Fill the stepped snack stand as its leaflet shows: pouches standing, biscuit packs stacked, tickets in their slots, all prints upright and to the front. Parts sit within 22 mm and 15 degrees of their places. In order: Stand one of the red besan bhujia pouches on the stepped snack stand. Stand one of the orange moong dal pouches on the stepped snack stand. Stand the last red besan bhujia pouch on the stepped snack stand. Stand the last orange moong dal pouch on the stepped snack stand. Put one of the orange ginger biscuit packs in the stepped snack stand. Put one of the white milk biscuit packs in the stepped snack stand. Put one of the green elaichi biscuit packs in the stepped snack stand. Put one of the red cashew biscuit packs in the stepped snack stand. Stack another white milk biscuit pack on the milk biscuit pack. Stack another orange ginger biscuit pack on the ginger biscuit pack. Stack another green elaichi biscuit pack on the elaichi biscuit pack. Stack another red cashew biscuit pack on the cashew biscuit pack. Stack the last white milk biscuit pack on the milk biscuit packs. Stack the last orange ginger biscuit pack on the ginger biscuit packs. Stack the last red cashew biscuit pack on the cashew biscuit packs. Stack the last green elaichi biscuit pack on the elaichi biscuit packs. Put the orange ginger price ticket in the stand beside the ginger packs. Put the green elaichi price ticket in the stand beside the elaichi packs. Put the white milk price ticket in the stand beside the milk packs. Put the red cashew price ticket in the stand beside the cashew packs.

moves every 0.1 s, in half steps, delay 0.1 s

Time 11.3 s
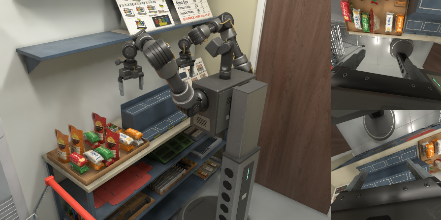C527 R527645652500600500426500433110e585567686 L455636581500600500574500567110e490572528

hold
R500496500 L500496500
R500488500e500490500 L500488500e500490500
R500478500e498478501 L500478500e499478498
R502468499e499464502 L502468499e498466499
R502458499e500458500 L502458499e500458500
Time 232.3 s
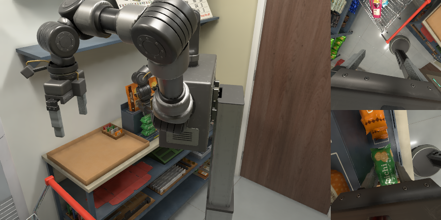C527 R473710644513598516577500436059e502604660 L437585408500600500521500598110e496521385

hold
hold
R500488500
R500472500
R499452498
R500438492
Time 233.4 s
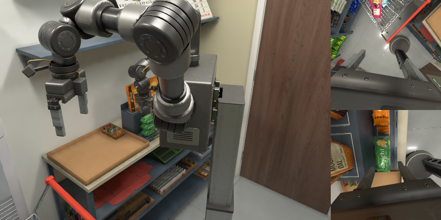C527 R468696633509597521591501458066e495597657 L437585408500600500521500598110e496521385

R424526435506426498500e399510443
R418528462504426501500
R414526492507426502500
R410526521505426503500
R405530545505426503500
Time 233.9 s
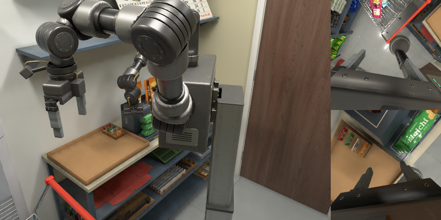C527 R448702619493596528597500524077e472600644 L437585408500600500521500598110e496521385

R406532562504430505500e543528527
R411536566504434505500e544530529
R428540559504448505500e530528518
R454540541502472506500e512524505
R476532524501488504500
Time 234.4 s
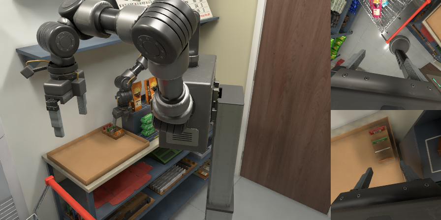C527 R425711632476594523567499574077e478606648 L437585408500600500521500598110e496521385

R491518511
R497506505
R501502502
hold
hold
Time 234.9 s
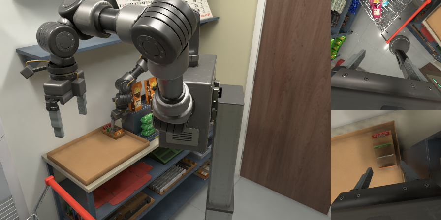C527 R422716635474594522563499578077e478609648 L437585408500600500521500598110e496521385

hold
hold
R499516498500502500500
R499532498
R502542499
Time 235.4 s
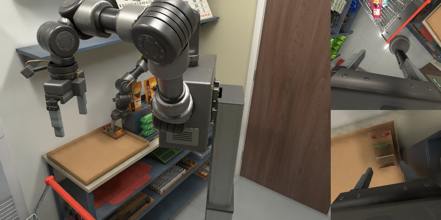C527 R422717635474594522563500578077e478610648 L437585408500600500521500598110e496521385

R501542502
R500540500
R499534498
R500520500
R502508499
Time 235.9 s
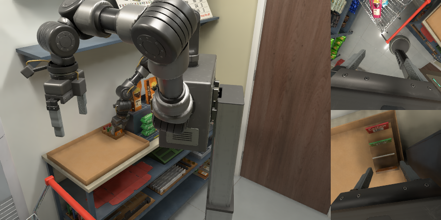C527 R422727635474594522563500577077e476617645 L437585408500600500521500598110e496521385

hold
R500498500498500501460
hold
hold
hold
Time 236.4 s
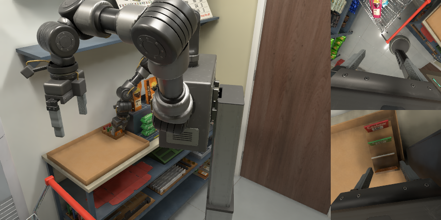C527 R422728635474594521563500577069e476617645 L437585408500600500521500598110e496521385

hold
hold
R502498499
R502484499
R500468500
R500458500
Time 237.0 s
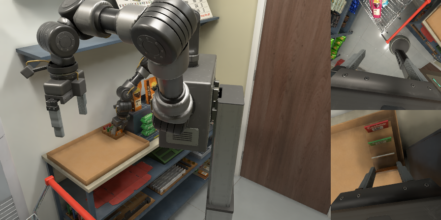C527 R422726635473594521563500577059e477615646 L437585408500600500521500598110e496521385

R502460499
R500474500
hold
hold
hold
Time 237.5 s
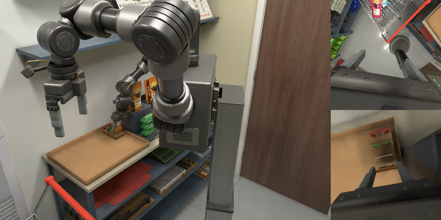C527 R422720635474594521563500577059e478612648 L437585408500600500521500598110e496521385

R517500487502500499500
R537498470e503496503
R564496448502500499500e506496505
R584494431501500498500e502500499
R597494421503500497500
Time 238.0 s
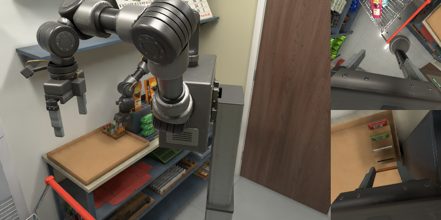C527 R431719627474594522563499577059e479612648 L437585408500600500521500598110e496521385

R605496418505500496500
R614498426505500494500e489540484
R618496448505502494500e490544482
R621498493505502496500e519528507
R620500537505500496500e570512539
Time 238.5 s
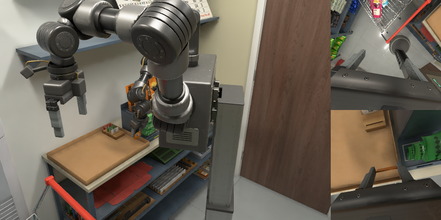C527 R457718610477594525564495577059e478618646 L437585408500600500521500598110e496521385

R612502573505500494500e646504575
R600502595503500495500
R592500606503500497500
R589496609504500499500
R584496606504500499500
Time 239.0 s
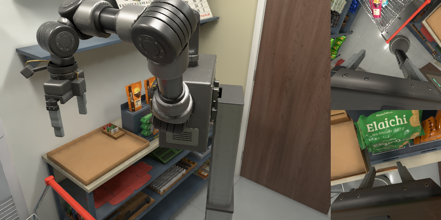C527 R487718631481594530564489576059e524613662 L437585409500600500521500598110e496521385

R580496606504500499500
R569498596
R556504583502498499500
R542512563
R527520542
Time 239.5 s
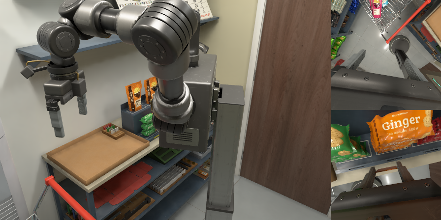C527 R504718654482593532563486576059e548602662 L437585408500600500521500598110e496521385

R514526525
R509530516
R507524508
R503512503
hold
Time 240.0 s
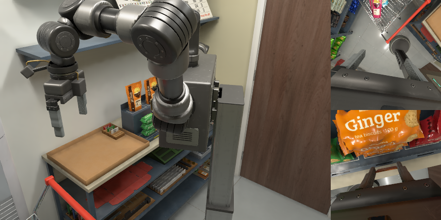C527 R509725661482593532563486576059e548604662 L437585408500600500521500598110e496521385

R500502500
hold
hold
hold
R490504507501500504500
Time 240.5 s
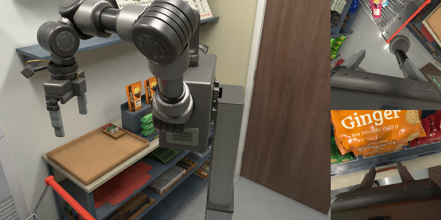C527 R509725661482593532563486576059e547604662 L437585408500600500521500598110e496521385

R479508515503498503500
R483510511
R491508505
R498504501501500502500
R499500502
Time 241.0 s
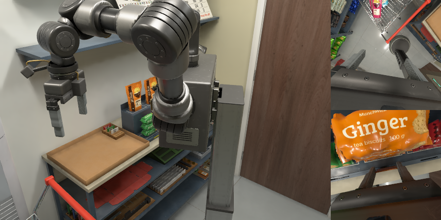C527 R506727663481592533563486577059e545606662 L437585408500600500521500598110e496521385

R497500503
R495500504
R494502502
R496502499
R497502497
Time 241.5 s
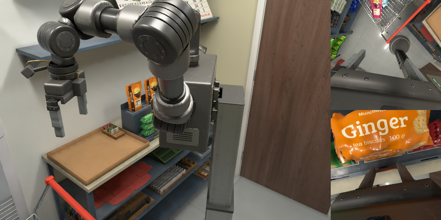C527 R506727663480592533562486577059e545606662 L437585408500600500521500598110e496521385

R496502495
R496504495495500506500
R498504499490500509500
R498504501486500510500
R499504502488500510500
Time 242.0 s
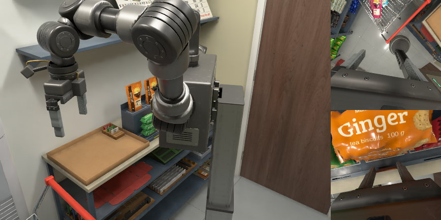C527 R506728663477593529563492577059e545606662 L437585408500600500521500598110e496521385

R501506502492500507500
R501506502493500506500
R501504502
hold
hold
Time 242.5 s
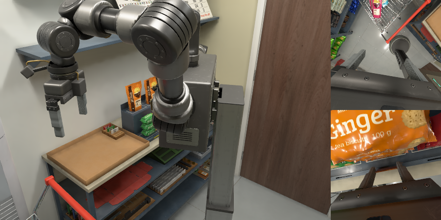C527 R506729663472593523563500577059e547605662 L437585408500600500521500598110e496521385

R499506502
R500510500500500500513
hold
hold
hold
R500498500
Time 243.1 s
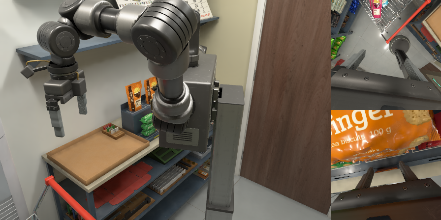C527 R506731663472593523563500577072e546606662 L437585408500600500521500598110e496521385

R499480498
R499460496501500502500
R494442487503500510500
R485436471503500518500
R468442443503500530500
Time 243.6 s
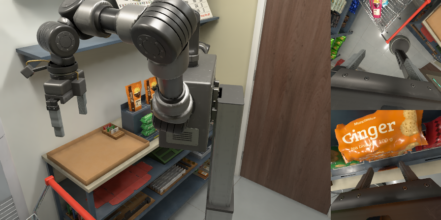C527 R505722661468592524563502577072e553599661 L437585408500600500521500598110e496521385

R449452415502500541504
R437464400498500536500
R427470397494500523500
R418476395489498514500
R415476392484496511500
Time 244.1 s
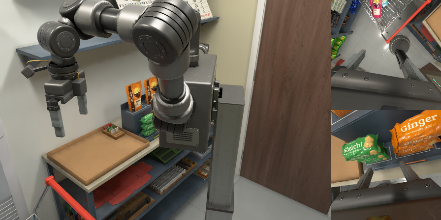C527 R492711641446581523561518577076e548605662 L437585408500600500521500598110e496521385

R415476392482496510500e454550499
R414474394481496508500e449546498
R409476404479496506500
R398474418479496506500
R398476453485496500500
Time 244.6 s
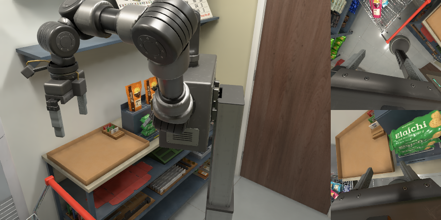C527 R467704612439579507556536574076e531618662 L437585408500600500521500598110e496521385

R403478496
R407480530500500494500
R414484553506500486500e418456497
R413484572513500480500
R411492585518500470500
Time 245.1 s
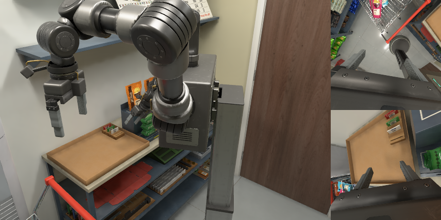C527 R444699613442581504556537574076e515612662 L437585408500600500521500598110e496521385

R410504590520502463500
R410522590521502460500
R413542585520500463500e378498447
R422560574513500475500e401514448
R429566563507500488500
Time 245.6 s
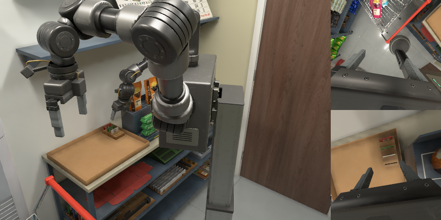C527 R421703635468593519563506578076e487606653 L437585408500600500521500598110e496521385

R450558548
R464544534502500499500
R483528520
R492516509
hold
